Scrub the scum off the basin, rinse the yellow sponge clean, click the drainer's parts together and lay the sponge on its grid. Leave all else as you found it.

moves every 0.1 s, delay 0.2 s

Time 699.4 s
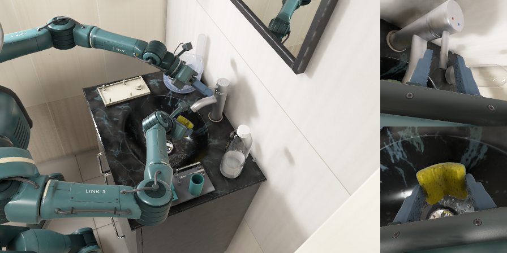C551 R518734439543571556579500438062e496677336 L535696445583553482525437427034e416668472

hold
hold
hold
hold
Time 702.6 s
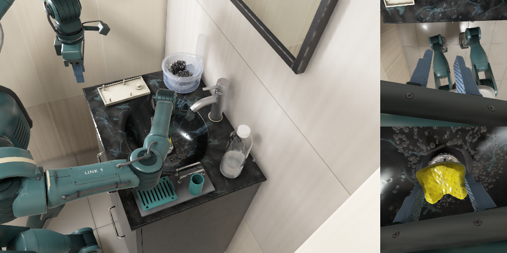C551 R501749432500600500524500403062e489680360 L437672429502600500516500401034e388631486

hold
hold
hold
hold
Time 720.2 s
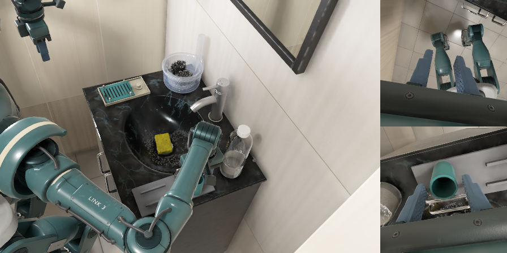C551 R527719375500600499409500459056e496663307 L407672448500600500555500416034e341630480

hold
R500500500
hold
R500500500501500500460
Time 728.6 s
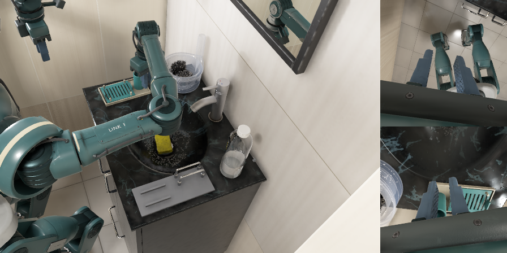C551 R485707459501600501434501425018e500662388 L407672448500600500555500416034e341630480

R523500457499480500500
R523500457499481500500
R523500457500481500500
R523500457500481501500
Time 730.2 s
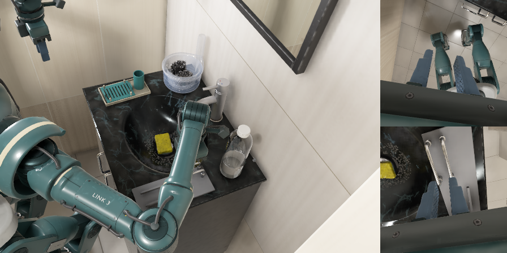C551 R520710382500600501539501408018e500663313 L407671448500600500555500416034e341630480

hold
hold
hold
hold
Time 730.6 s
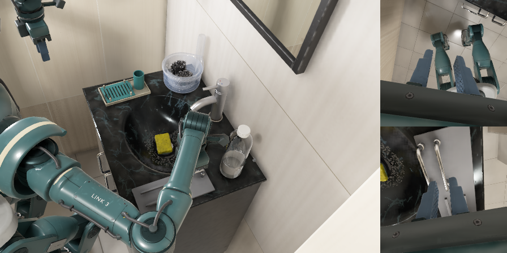C551 R520716382500600500541500409018e498663310 L407671448500600500555500416034e341630480

R505508503
R510516504
R508519503
R503516501
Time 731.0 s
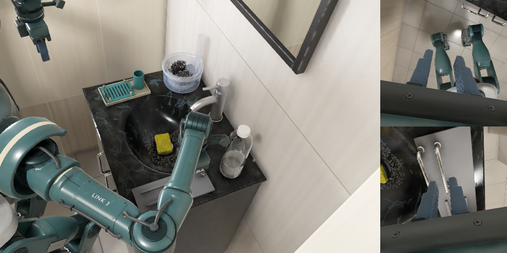C551 R522718382500600500541500409018e499664311 L407671448500600500555500416034e341630480

R500509500
R500503500
hold
hold
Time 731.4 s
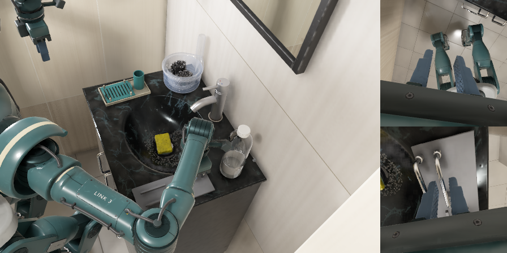C551 R523724383500600500541500409018e499664312 L407672448500600500555500416034e341630480

R500500500500501500482
hold
R500500500500500500500
hold
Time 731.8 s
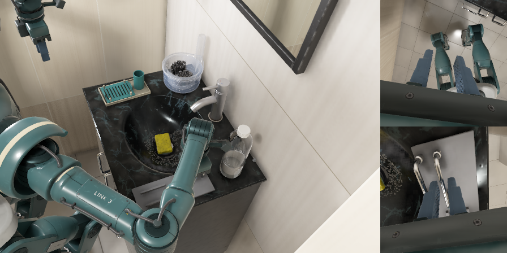C551 R523724383500600500540500408010e499664312 L407672448500600500555500416034e341630480

hold
hold
R500493500
R500480500
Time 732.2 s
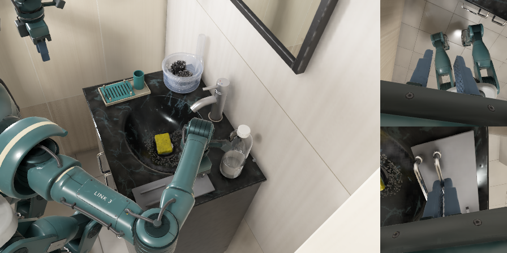C551 R523724383500600500540500408004e499664312 L407672448500600500555500416034e341630480

R500467501
R500458501
R495459507
R486468518
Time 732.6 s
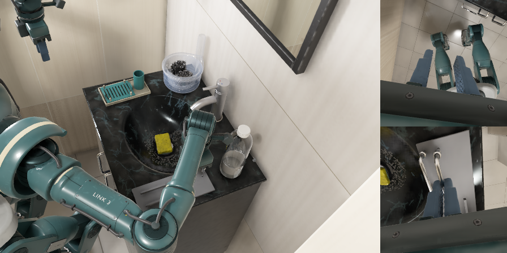C551 R523713383500600500540500408004e499664312 L407672448500600500555500416034e341630480

R477481529
R470492536500499500500e512497532 Le500500500
R467498540500499500500
R467500541500499500500
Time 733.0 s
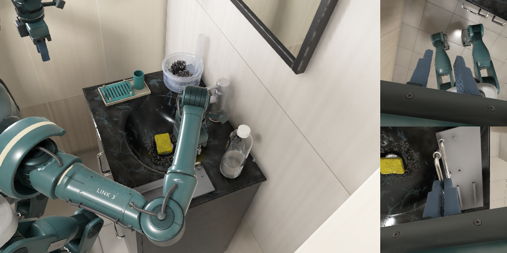C551 R517702392500600500540500408004e503663319 L407672448500600500555500416034e341630480

R466502540
R466501540
R466500541501499500500e503497544
R467500541e500496546
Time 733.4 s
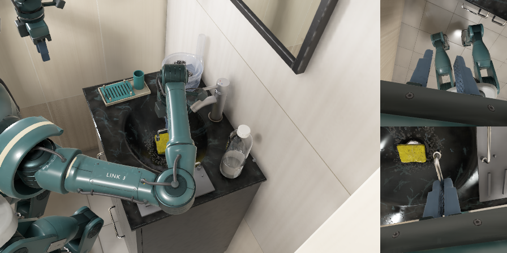C551 R503702411500600500541499409004e508662336 L407672448500600501555500416034e341630480

R467500541e497495546
R466500541500499501500e494497547
R466500540
R466500540
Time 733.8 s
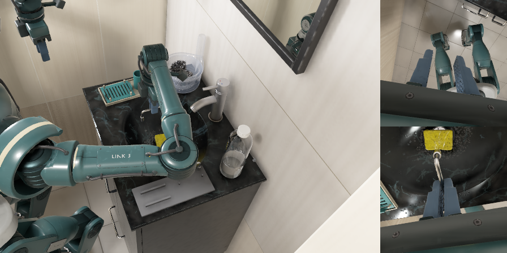C551 R490702429500600500542500409004e509661356 L407672448500600501555500416034e341630480

R467500541501499500500
R467500541
R467500540
R466500540501499500500
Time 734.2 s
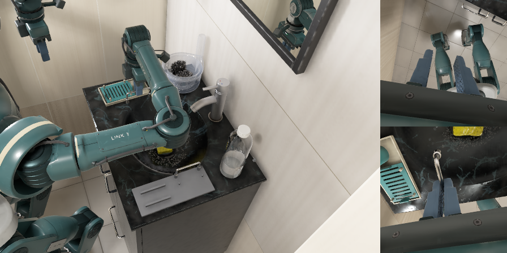C551 R476702448500600500544500410004e505660378 L407672448500600501555500416034e341630480

R466500541
R467500541
R468502539500499500500
R470507536
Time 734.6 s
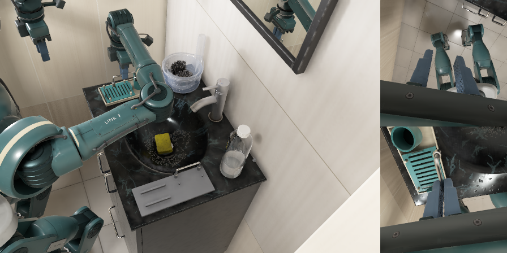C551 R462702466500600500544500410004e494659397 L407672448500600501555500416034e341630480

R477516528
R488526516
R496530506
R500528501501499500500
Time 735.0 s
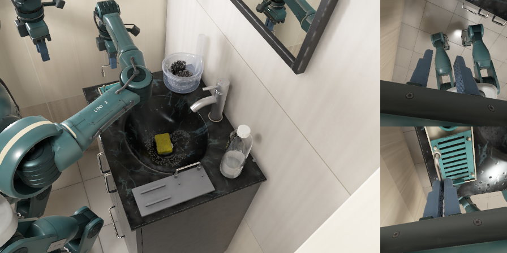C551 R451706481500600499545499411004e480660412 L407672448500600500555500416034e341630480

R500519499
R500508499
hold
hold
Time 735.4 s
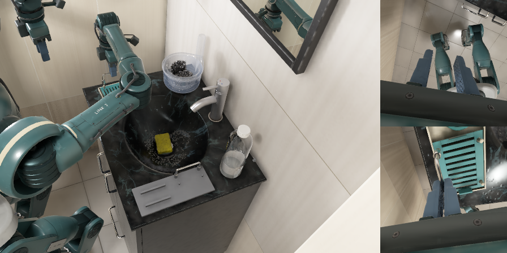C551 R451716482500600500546500411004e479666412 L407672448500600500555500416034e341630480

hold
hold
R500503500500501500500
R500505500
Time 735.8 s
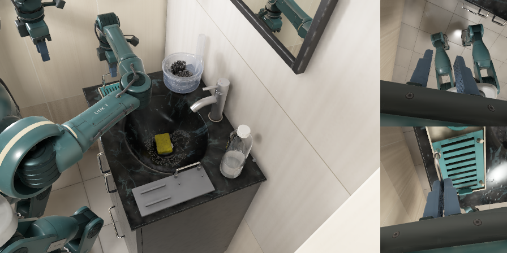C551 R451717481500600500546500411004e479666412 L407672448500600500555500416034e341630480

hold
R500501500
hold
hold
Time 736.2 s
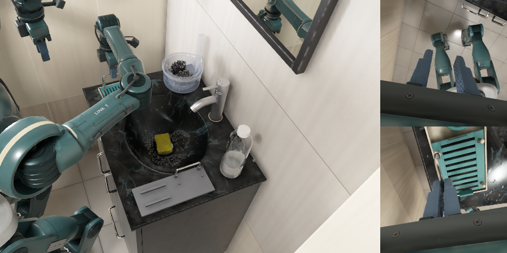C551 R451718481500600500545500411004e479666412 L407672448500600500555500416034e341630480

R500504500
R500507500
R500506500
hold
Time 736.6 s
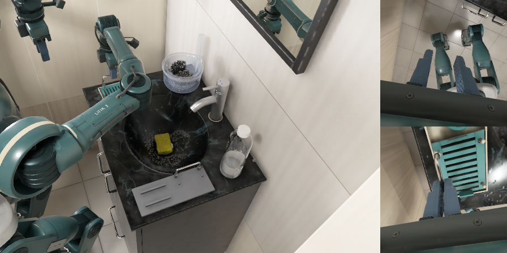C551 R451719481500600500545500411004e479667412 L407672448500600500555500416034e341630480

hold
hold
R500503500
R500507500
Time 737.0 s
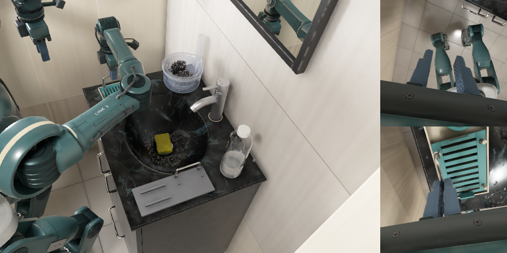C551 R451720481500600500545500411004e479668412 L407672448500600500555500416034e341630480

R500509500
R500507500
R500507500
hold
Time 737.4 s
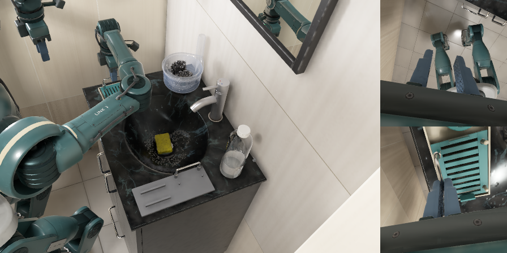C551 R451722481500600500545500411004e479668412 L407671448500600501555500416034e341630480

hold
R500506500
R501504500
R501501500
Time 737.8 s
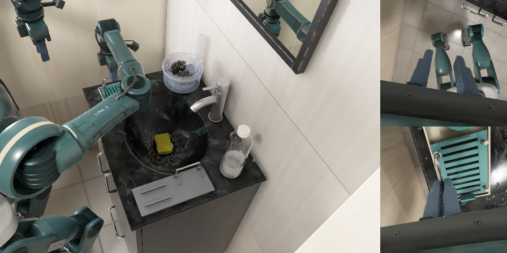C551 R451722481500600500545500411004e479668412 L407671448500600501555500416034e341630480

R500498500
R500496500
hold
R500497500
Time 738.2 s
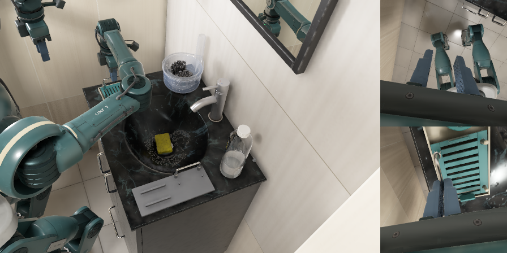C551 R451722481500600500545500411004e479668412 L407672448500600500555500416034e341630480

hold
hold
hold
R500502500
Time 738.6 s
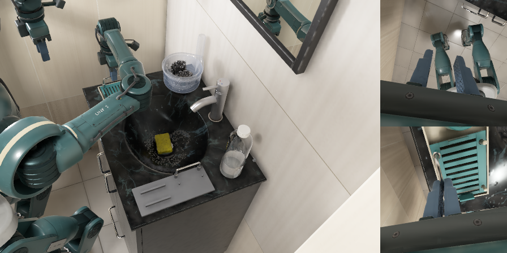C551 R451721481500600500545500411004e479668412 L407671448500600500555500416034e341630480

R500505500500499500514
R500505500
hold
hold
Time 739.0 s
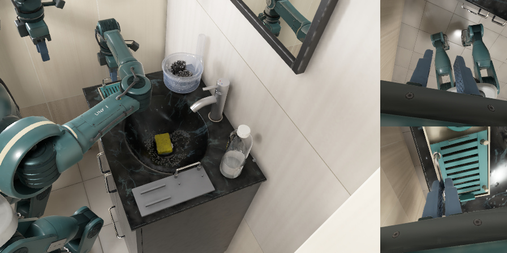C551 R451722481500600500546500411010e479668412 L407671448500600500555500416034e341630480

R500498500
R500487500
R502475498
R509470489
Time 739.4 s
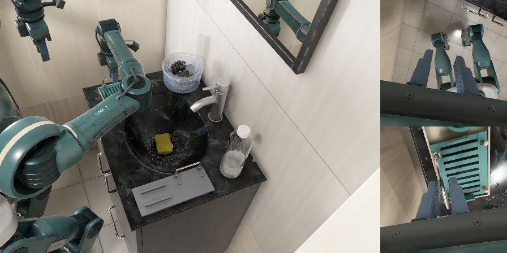C551 R451722481500600500546500411018e479669412 L407672448500600500555500416034e341630480

R518473478500501500500
R527483467
R532494460
R534500458499501500500
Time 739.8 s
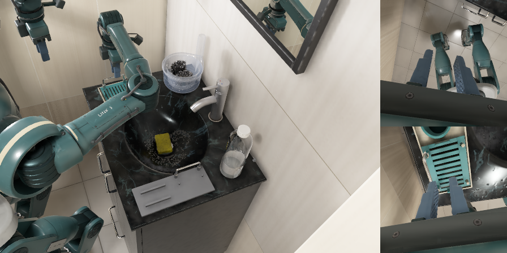C551 R456710475500600501545501411018e484663408 L407672448500600500555500416034e341630480

R534501458
R533501457
R533501457
R534500458499501500500
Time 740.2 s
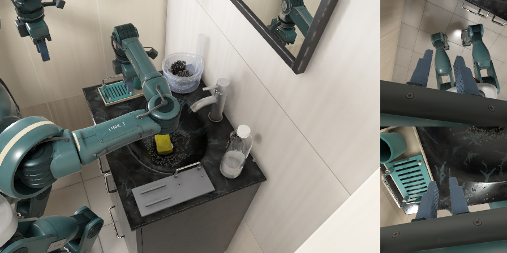C551 R470709456500600501544500410018e499663390 L407672448500600500555500416034e341630480

R534500458e518497451 Le500501500
R534500458
R534500458500501500500
R534500458
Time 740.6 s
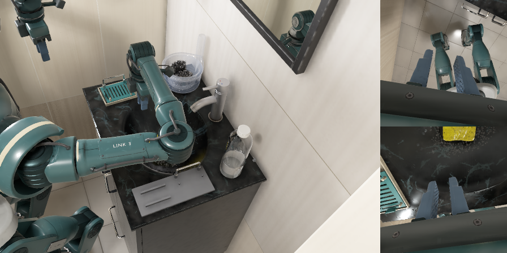C551 R483709436500600500543500410018e507663369 L407672448500600500555500416034e341630480

R534500458
R534500458499501500500
R534500458
R534500458
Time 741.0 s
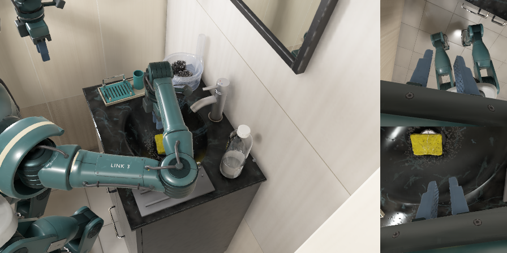C551 R497709417500600501542501409018e509664346 L407671448500600500555500416034e341630480

R533500458
R533502458499501500500
R531505461
R521513474
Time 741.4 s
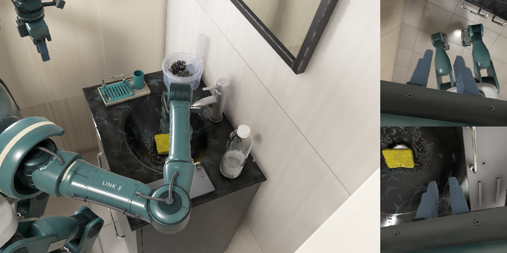C551 R510710398500600500542501409018e506664326 L407672448500600500555500416034e341630480

R509520488
R502515497
hold
hold
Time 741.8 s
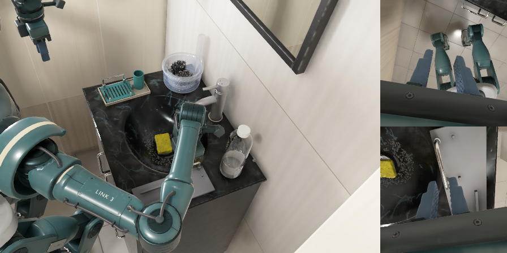C551 R517716388499600500541500409018e501664316 L407672448500600500555500416034e341630480

hold
R506507503
R511515505
R509518504
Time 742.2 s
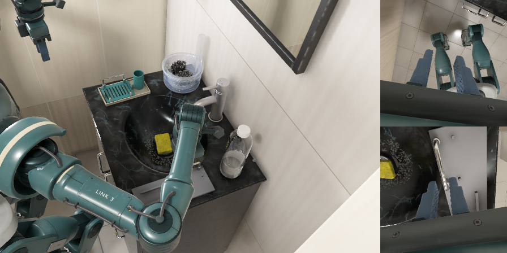C551 R518716388500600500541500409018e501664315 L407672448500600500555500416034e341630480

R503517502
R501510500
hold
R500500500
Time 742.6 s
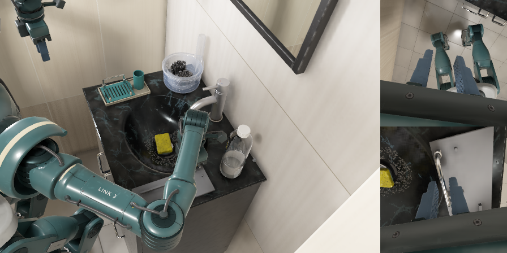C551 R521723389500600500541500409018e502665317 L407672448500600500555500416034e341630480

hold
R500500500500501500482
hold
hold
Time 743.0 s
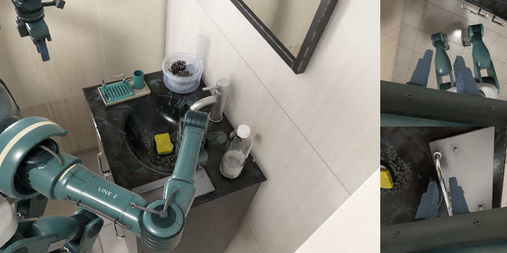C551 R521724389500600500541500409018e502665317 L407672448500600500555500416034e341630480

hold
hold
hold
R500497500
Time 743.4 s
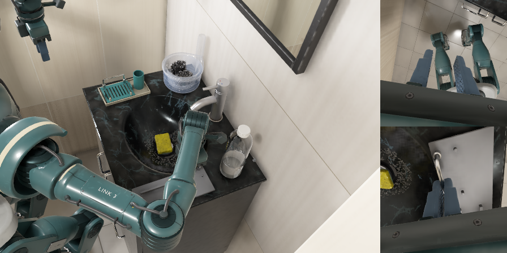C551 R521724389500600500540500408004e502665317 L407672448500600500555500416034e341630480

R500485500
R498474503
R487474514500499500500
R474481528
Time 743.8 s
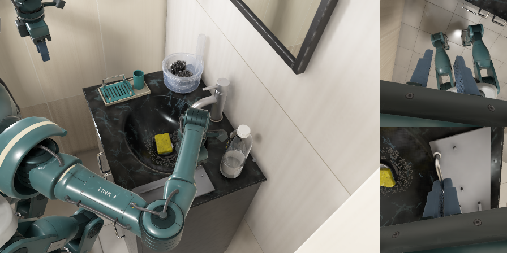C551 R521719389500600500540500408004e502665317 L407672448500600500555500416034e341630480

R467490537e511498533 Le499500500
R464497541500499500500
R463499541
R462501541
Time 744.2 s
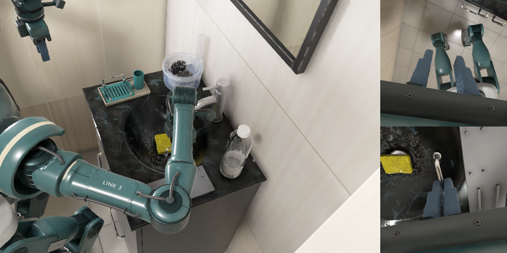C551 R510712402500600500541500409004e506664326 L407672448500600500555500416034e341630480

R462500541501499500500
R462500542
R463500542500499500500
R463501541500499500500e493498551
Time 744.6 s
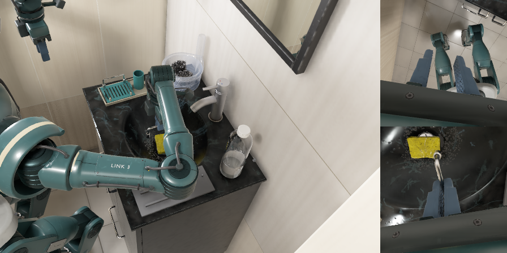C551 R495712421500600500542500409004e509665346 L407672448500600501555500416034e341630480

R463501541501499500500
R463500541
R463500541501499500500
R463500541
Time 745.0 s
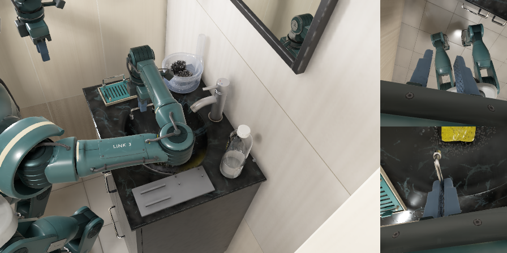C551 R480713440500600500544500410004e507664369 L407671448500600501555500416034e341630480

R463500541500499500500
R465502538
R474508528501499500500
R485513516
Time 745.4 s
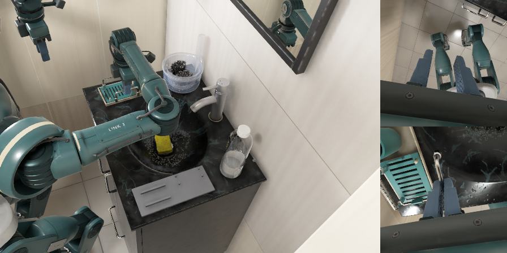C551 R465713459500600499545499411004e499665391 L407672448500600501555500416034e341630480

R494510507
hold
hold
hold
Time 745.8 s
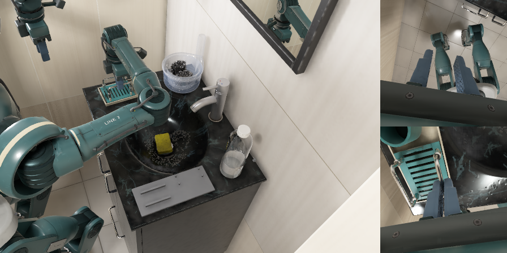C551 R459717466501600500545500411004e492666399 L407672448500600500555500416034e341630480

hold
R500504500
R500507500
R501508500
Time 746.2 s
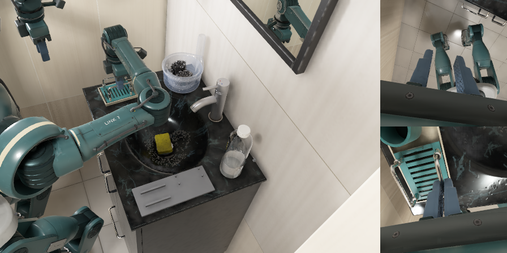C551 R459717466500600500545500411004e492666399 L407672448500600500555500416034e341630480

R501507500
R500505500
hold
hold
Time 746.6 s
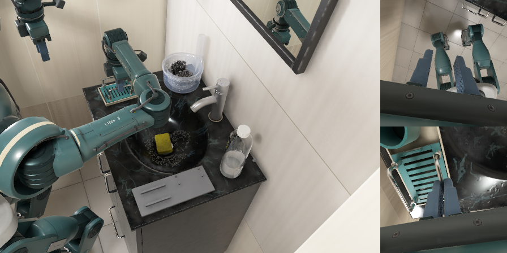C551 R459720466500600501545500411004e492668399 L407672448500600500555500416034e341630480

hold
R500503500
R500506500
R500508500
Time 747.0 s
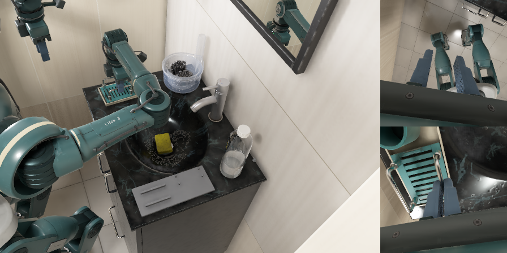C551 R459720466501600500545500411004e492668399 L407672448500600500555500416034e341630480

R500508500
hold
R500507499
hold
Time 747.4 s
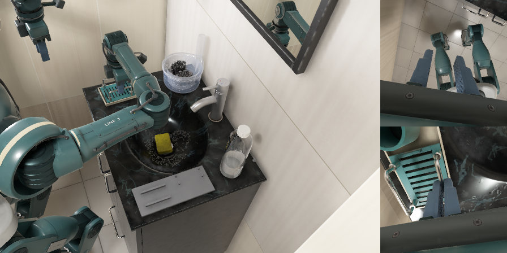C551 R459722466500600501545500411004e492669399 L407671448500600501555500416034e341630480

R500506499
R500504499
R500501499
R500499499
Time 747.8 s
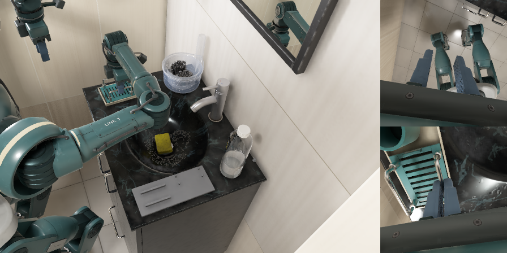C551 R459722466501600501545500411004e492669399 L407672448500600501555500416034e341630480

R500496499
hold
hold
hold
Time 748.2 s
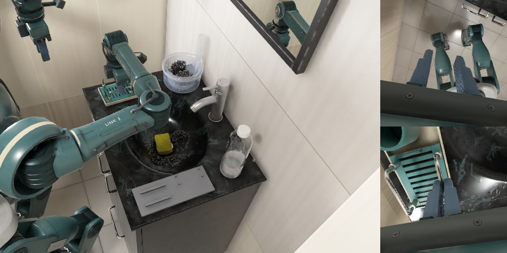C551 R459721466501600500545500411004e492669399 L407672448500600500555500416034e341630480

R500502500
R500505500500500501514
hold
R500503501
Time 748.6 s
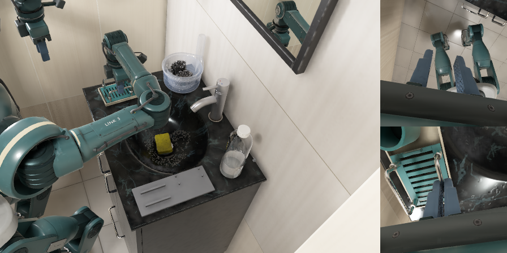C551 R459722466501600500545500411004e492669399 L407671448500600500555500416034e341630480

hold
R500498500
R500487500
R502475499
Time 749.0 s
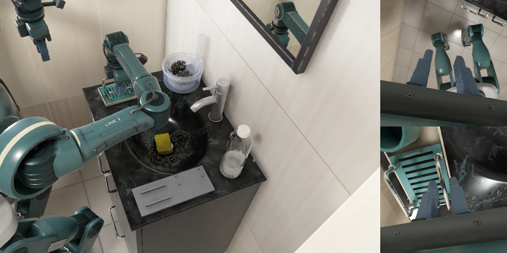C551 R459723466500600500545500411018e492669399 L407672448500600500555500416034e341630480

R513471491
R526475482
R536488475500501500500
R541501472500503500540
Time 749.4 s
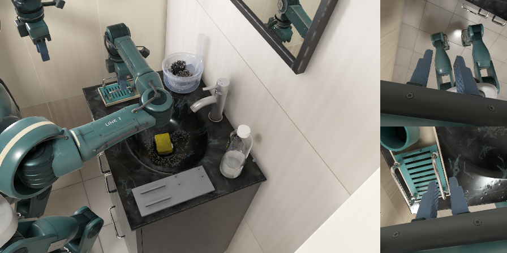C551 R463713463500600500545500411018e494665397 L407672448500600500555500416034e341630480

R542510471499505500540e522502462
R542514471499507500540e519502461
R541517471500508499540
R540519472500508499540
